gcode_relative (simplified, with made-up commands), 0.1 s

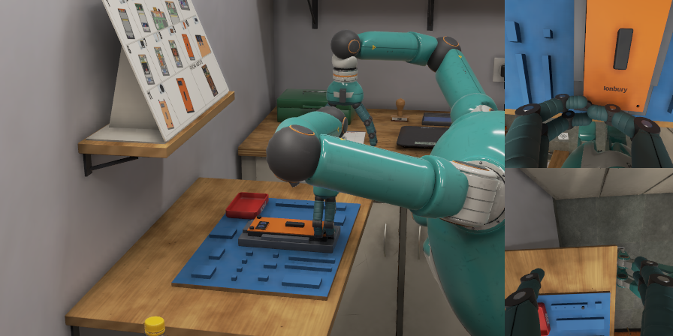R 377 -335 1030, 1 -1 -100, -100 0 -1, 126, tips 0 -75 146, 12 74 147, -12 74 147. L 351 86 939, 1 6 -100, 1 -100 -6, 0, tips 0 7 127, 12 -10 130, -12 -3 128. Base. Camera 89 1681 1602, 24 -92 -30, -97 -25 -2

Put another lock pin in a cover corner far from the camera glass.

G4 P0
